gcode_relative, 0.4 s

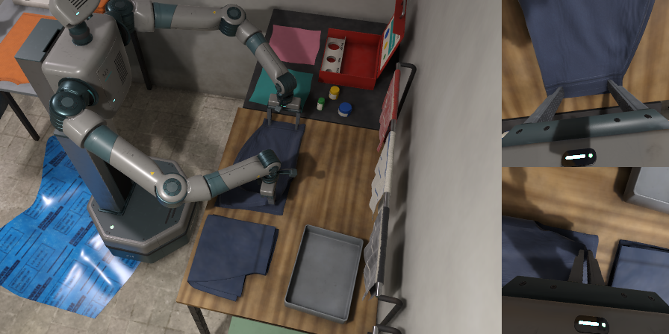R 754 -194 860, 6 0 -100, 0 -100 0, 9. L 725 210 819, 0 -1 -100, -100 0 0, 108. Base. Camera 899 -1053 2436, -14 53 -84, 98 22 -2

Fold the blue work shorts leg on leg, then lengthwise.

T1 G91 G1 X25.1 Y0.8 Z-10.8 A-0.1 B2.7 C-0.3 S5.5
